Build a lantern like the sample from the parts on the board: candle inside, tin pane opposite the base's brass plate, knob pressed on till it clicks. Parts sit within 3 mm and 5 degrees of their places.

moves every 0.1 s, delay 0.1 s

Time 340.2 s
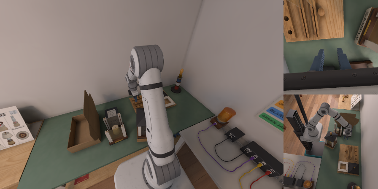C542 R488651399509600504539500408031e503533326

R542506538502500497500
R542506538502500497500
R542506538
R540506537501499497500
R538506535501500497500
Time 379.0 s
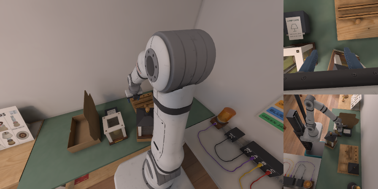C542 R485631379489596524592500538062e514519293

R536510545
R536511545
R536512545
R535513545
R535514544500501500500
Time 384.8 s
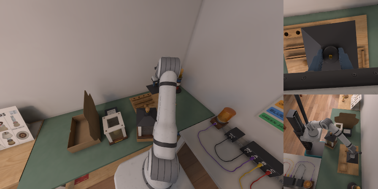C542 R533647446492596526594499535035e528549347

R466478461
R465479460
R465480459
R465482459
R465483459
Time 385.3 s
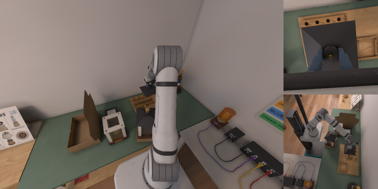C542 R518637428492596526594499535035e520534329

R465484459
R465484459
R464484459
R464484459
R464484459
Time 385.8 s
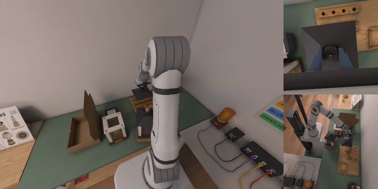C542 R498628405492596526594499535035e515524310

R465485459
R465485459
R464487458499500501500
R463489458
R463493458
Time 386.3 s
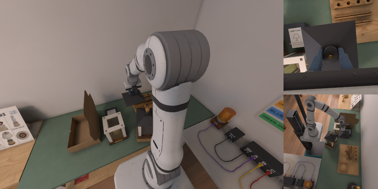C542 R482621386492596526594499535035e514519292

R464498459
R466507461
R469516465
R475527473
R483534481
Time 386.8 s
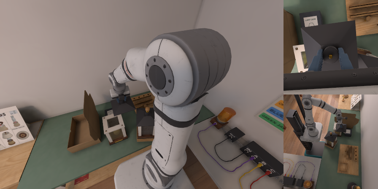C542 R462622364491596526594499535035e514518283

R491533490
R496525496
R499513499
hold
hold
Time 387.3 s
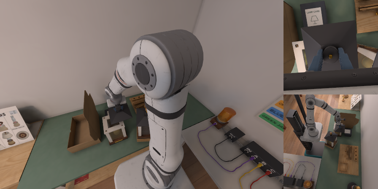C542 R458635358491596525594500535035e509519288

R500499500
R499499499
R493499492
R486499484
R479500477501500500500
R477501475
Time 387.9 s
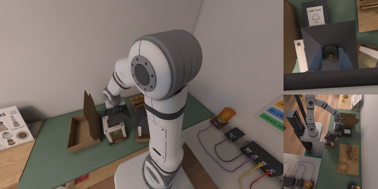C542 R455635355491596525594500535035e508519287

R480502478
R486504484
R492507490
R496509495
R498509498
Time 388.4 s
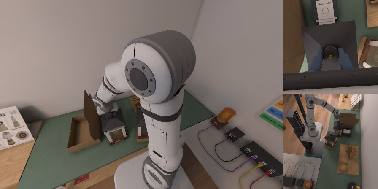C542 R446637346491596526594499535035e505519286

R499509499
R500508500
R501507500
R501506500
R500506499
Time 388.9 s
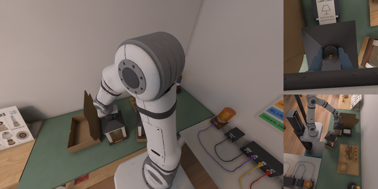C542 R446642345491596526594499535035e502520288

hold
hold
hold
R500501500500500500527
hold
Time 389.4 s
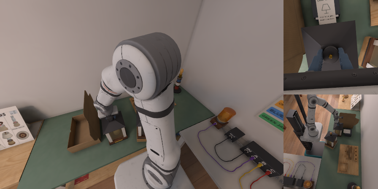C542 R446644345491596526594499535035e501520289

hold
hold
hold
hold
R501498500
R501492498
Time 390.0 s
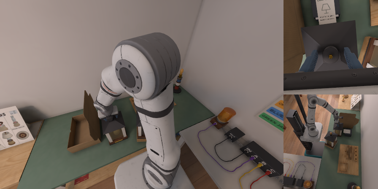C542 R446644345491596526594499535062e501520289

R502485496
R502480494
R502477494
R504476498
R508476504
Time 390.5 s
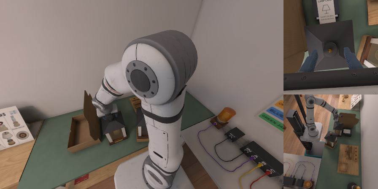C542 R446638344491596526594499535062e507519285

R516480516
R524485526500499500494
R531491535501499500500
R535495539501499500500
R537499541501499500500
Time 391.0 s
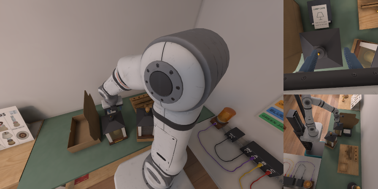C542 R456627352490596526593500536059e514518281

R537502542501498500500
R537504541
R537505541501499500500
R537506541501499500500
R537508541
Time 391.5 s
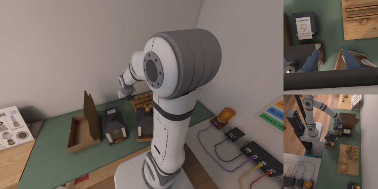C542 R474628373489596527592500538056e514518288

R537512541501499500500
R536516540502499500500
R535520538
R533525536501499499500
R530531534
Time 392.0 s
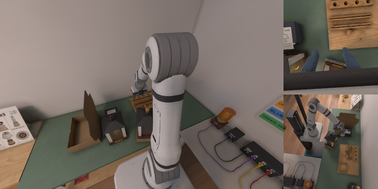C542 R491634391488595528592500540056e514522304

R527537531501499500500
R523542526501499500500
R520546522501499500500
R516549518
R512551513
